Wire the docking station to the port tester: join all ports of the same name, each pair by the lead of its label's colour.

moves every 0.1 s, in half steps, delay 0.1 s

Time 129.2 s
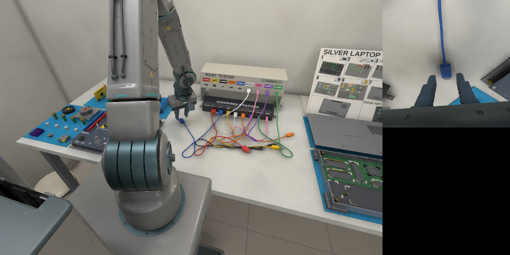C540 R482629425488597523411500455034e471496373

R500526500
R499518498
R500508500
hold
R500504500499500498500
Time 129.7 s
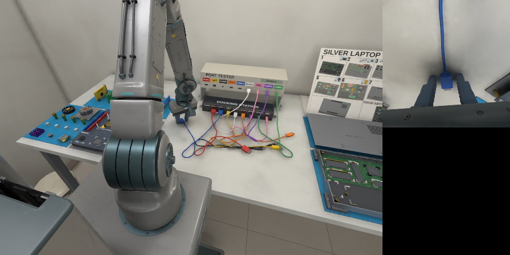C540 R482635425488596523411500454034e475499377

R500504500499500498466
hold
hold
hold
hold
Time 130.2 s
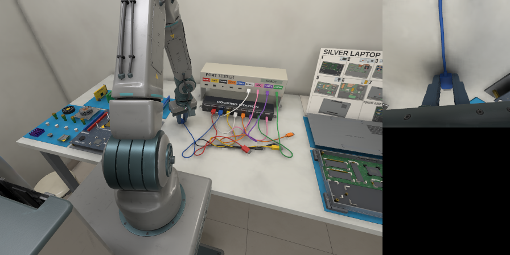C540 R482635425488597523411500454019e474499377

hold
R501472502500504500500
R504436502500508500500
R511398504500516500500e439450436
R525388506500524500500e444452432
R562406519500530500500e472470456
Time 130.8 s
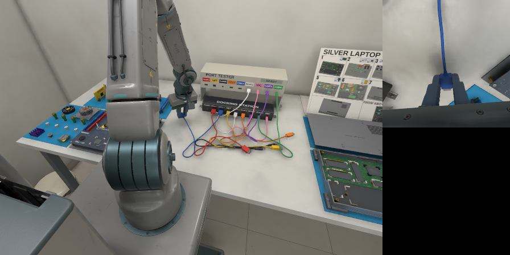C540 R483624425489597524409500459019e468493369

R597436529500536500500e500494490
R624464534500540500500e518514521
R631476537500540500500e523524538
R631480534500540500500
R632482536500540500500
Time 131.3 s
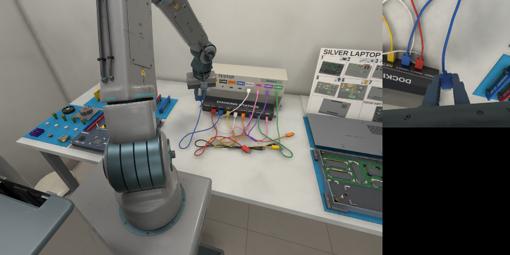C540 R507608432497597525401500489019e467492367

R632484536500540500500
R629486535502536499500
R621494537502530499500e543552550
R608508536502524499500
R574526532500516500500
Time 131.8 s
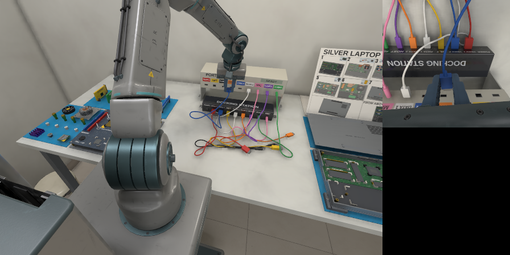C540 R539604440505597525402500521019e477502380

R541538524500510500500
R512528513
hold
hold
hold
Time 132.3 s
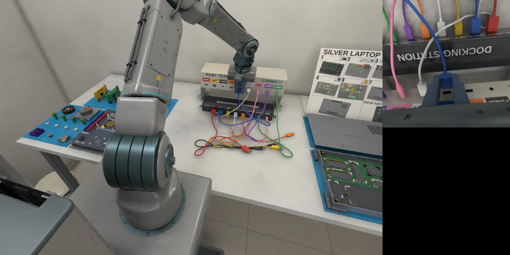C540 R550610446507597524404500529019e483511387

R500500500
hold
R501498502
R504498505
R505498506
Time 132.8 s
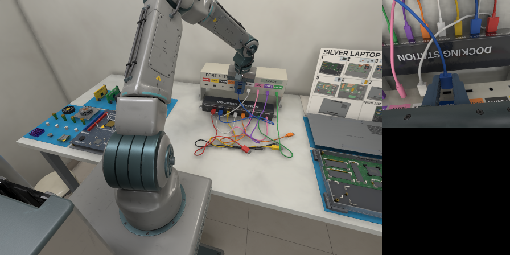C540 R550610446507597524404500529019e483511387

R504500509
R503500510
R503500510
R502500513
R504500515
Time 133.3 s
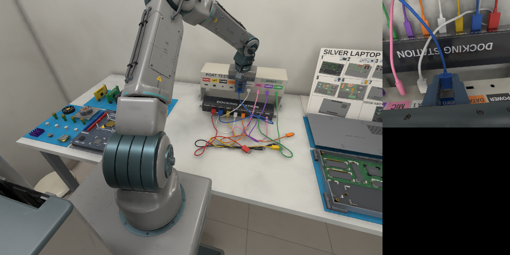C540 R551610447507597524404500529019e484513388

R504500519
R506500521
R507500522
R508500524
hold
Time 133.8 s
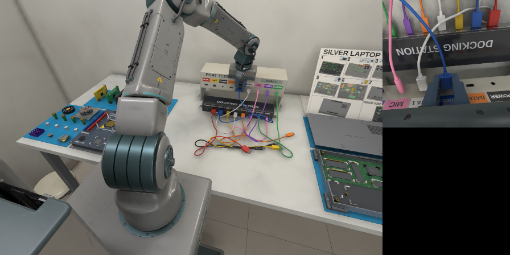C540 R551610449506597523404499529019e484515389

hold
R502500509
R499500498
R498500497
R498500497
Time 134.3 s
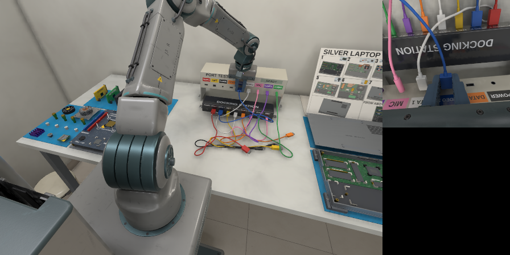C540 R551610449507597524404500529019e484514388

hold
hold
R499500498500500500510
R498498501500500500507
hold
R500494500
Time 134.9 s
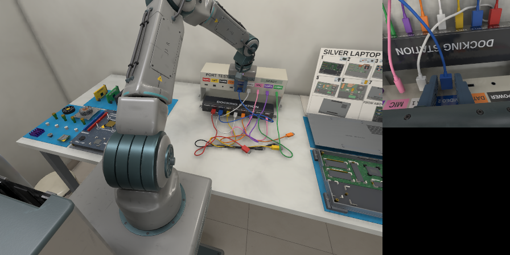C540 R551610449507597525404500529026e484513388

R499486496
R499472486
R496462445500508500497e478460471
R497460400498520501500
R505474371497538502500
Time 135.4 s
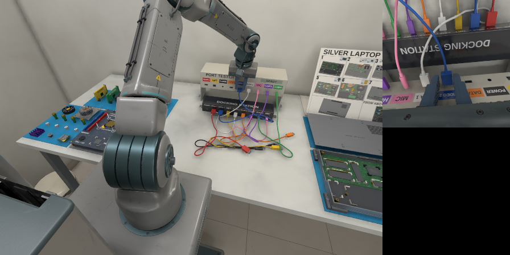C540 R551605445508597524405500531023e482509385

R517492370494554502500
R524508376492568503500e475482484
R527510380494576505500e478494497
R526510375495580506500e482500503
R525512374495582506500
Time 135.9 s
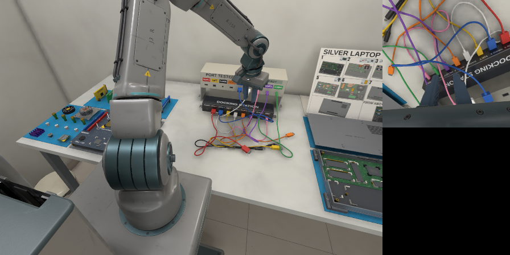C540 R554603414515598516430499571023e476500377

R521522369495582506500
R516536372496576505500
R513566395498566504500e530532530
R510592427498556504500e543552543
R505596464498538504500e543554543
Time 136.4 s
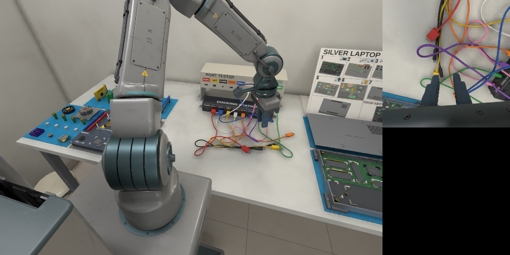C540 R559609385516599503484499599023e478502379

R500576487500522503500e534544532
R499542498
R498516501
hold
hold
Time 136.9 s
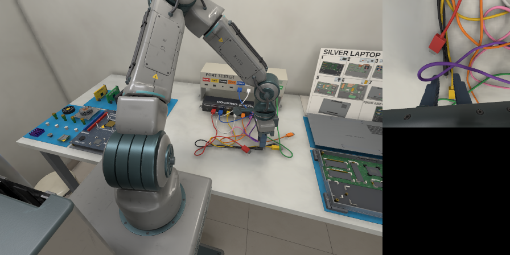C540 R560627378514599499509500600023e485511386

hold
R493514500500500500495
R488528501
R490538500
R496534498499500498497
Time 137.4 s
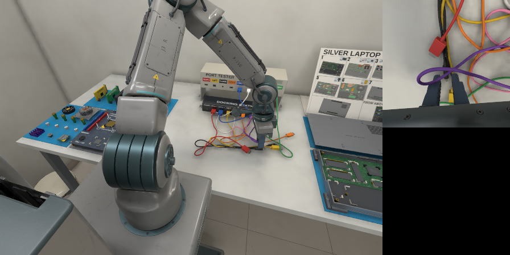C540 R558629378514599499508500600018e486512387

R497522490
R498508484500500500500
R498500481
R498500481
R499502488
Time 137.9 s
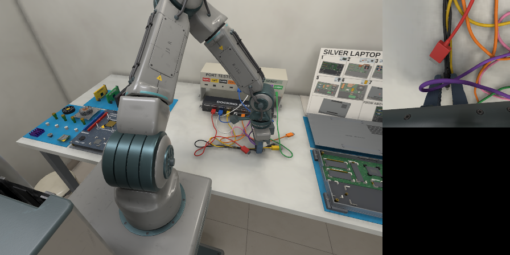C540 R558634376514599499508500600015e489513387

R499506496
R501508502
R501510502
R500510500498500501485
hold
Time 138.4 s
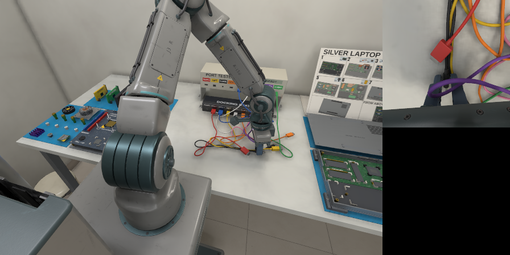C540 R557635374514599499508499600015e490513386

hold
hold
hold
hold
R500500500
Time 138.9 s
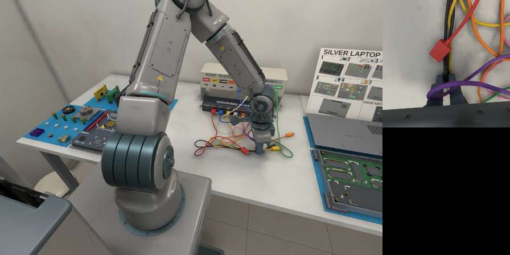C540 R557635375514599499508500600009e490513386

R500492497
R502490486
R503492470
R504496462
R504500462e518492487
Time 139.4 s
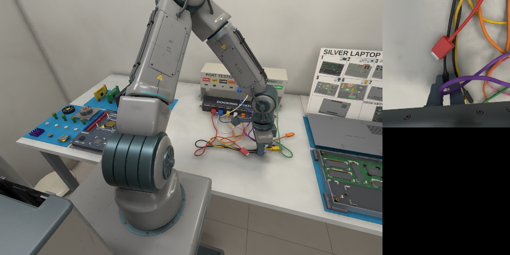C540 R558633371514599499508500600009e490512385

R504500462e519494488
R502502463e519494488
R501504472
R500508483
R501506494
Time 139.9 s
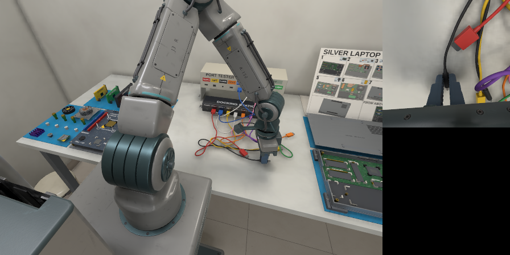C540 R558634362514599499509500600009e495510382

R500504497
hold
hold
hold
R500500500500500500510
R500500500500500500507
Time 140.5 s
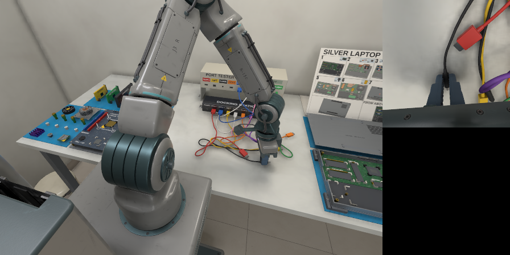C540 R558635362514599499508500600009e496510382

hold
hold
R500502500
R500508500
R498510501500500500492
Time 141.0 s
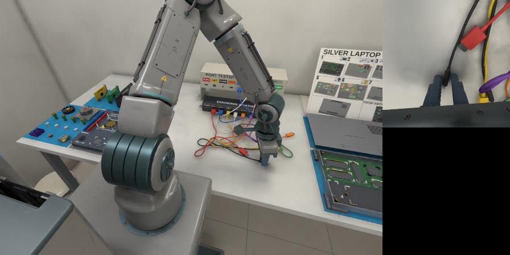C540 R558635362514599499508500600016e496510382

R500506500500500500484
hold
hold
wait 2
R498470501500496500500
R495434504500490500500
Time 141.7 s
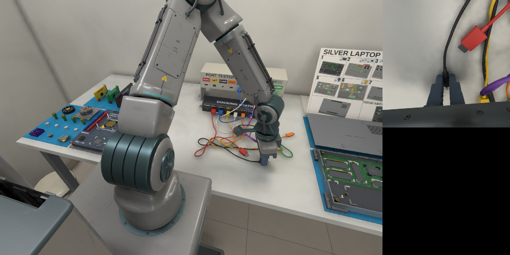C540 R558635362514599499509500600009e497510382

R482400513502480499500e428440464
R462394523500470500500
R431414545500460500500
R406446561498456501500
R394476575497452500500e408466462
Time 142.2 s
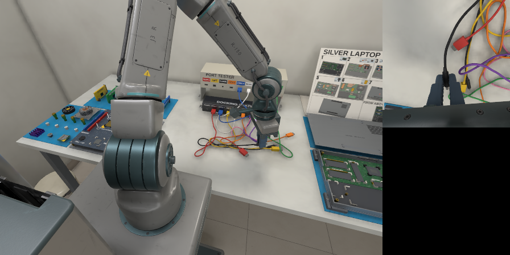C540 R551614367514599502489499599009e479496372

R395494587498448501500e421480472
R405500600500444500500e438490481
R418502610501444502500e452500493
R433500621501444502500e467510510
R446502628500446500500
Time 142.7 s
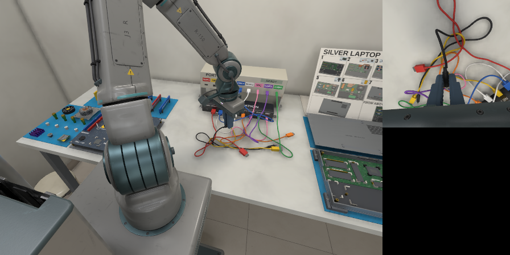C540 R527611389512599507446501584009e460491366

R453500631500446500500
R456504631501448502500
R459518629501452502500
R465538619503456500500e502550559
R474566595503462500500
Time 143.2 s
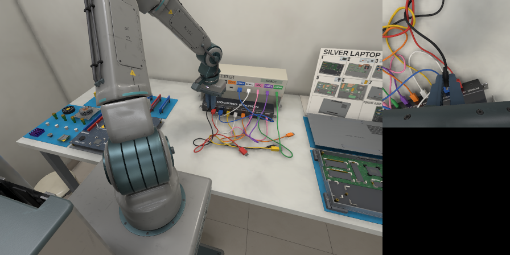C540 R514613422508599511414501551009e456498374

R487586565500470500500
R499584536500480500500
R504566515
R502536503503496500500
hold
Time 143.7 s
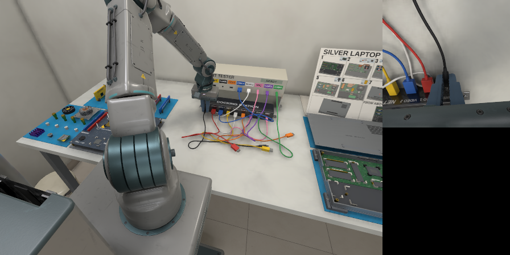C540 R511631437505599513405501530009e461511388

hold
hold
hold
R501500502
R502500506
R503500510
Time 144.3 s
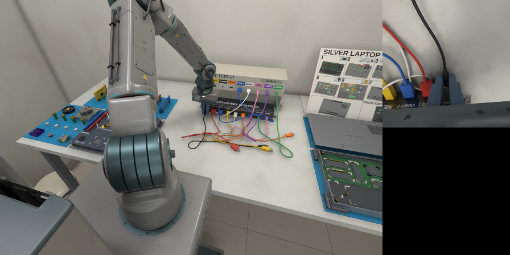C540 R511632437504599514404500529009e462512388

R503500510
R503500510
R504500512
R504500512
R505498514
